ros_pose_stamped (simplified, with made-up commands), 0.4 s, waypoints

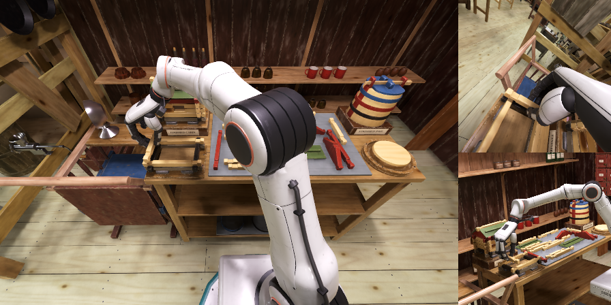R 543 450 120, -1 -1 -100, 4 100 -1, 13, tips 21 49 176, 33 83 178, 9 84 177, -14 60 79, -31 59 72. Base. Camera 21 158 634, 67 -1 -74, -1 -100 0
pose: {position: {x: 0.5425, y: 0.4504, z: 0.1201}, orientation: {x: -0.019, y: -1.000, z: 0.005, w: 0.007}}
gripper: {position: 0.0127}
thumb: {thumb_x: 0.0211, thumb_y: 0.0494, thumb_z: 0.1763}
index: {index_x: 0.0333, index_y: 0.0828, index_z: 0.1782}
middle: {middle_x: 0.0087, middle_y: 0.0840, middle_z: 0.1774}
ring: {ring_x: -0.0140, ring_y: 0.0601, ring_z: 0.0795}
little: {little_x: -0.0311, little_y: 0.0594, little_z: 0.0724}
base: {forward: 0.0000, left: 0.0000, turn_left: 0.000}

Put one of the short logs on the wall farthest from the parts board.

pose: {position: {x: 0.5443, y: 0.4561, z: 0.1038}, orientation: {x: -0.019, y: -1.000, z: -0.003, w: 0.001}}
gripper: {position: 0.0000}
thumb: {thumb_x: 0.0233, thumb_y: 0.0675, thumb_z: 0.1705}
index: {index_x: 0.0316, index_y: 0.0731, index_z: 0.1751}
middle: {middle_x: 0.0089, middle_y: 0.0766, middle_z: 0.1743}
ring: {ring_x: -0.0141, ring_y: 0.0604, ring_z: 0.0790}
little: {little_x: -0.0306, little_y: 0.0594, little_z: 0.0724}
base: {forward: -0.0001, left: 0.0002, turn_left: 0.000}
